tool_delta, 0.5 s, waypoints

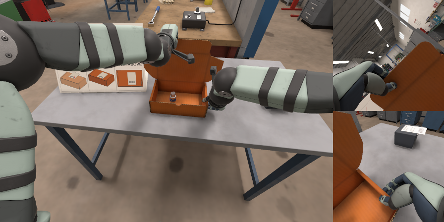R 168 438 458, -44 68 59, 88 45 14, 10, tips 13 26 104, 17 47 105, 3 50 105, -10 49 102. L 31 241 560, 19 71 68, -8 70 -71, 0, tips 13 -31 104, 17 -43 105, 4 -42 104, -11 -41 103. Base. Camera 495, 0 73 68, 100 0 0

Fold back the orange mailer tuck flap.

R514523498501500500490t502520493i501489496m500494498r500497499 L520509511543499504500t502479491i501509496m499503498r501505497 B500500500
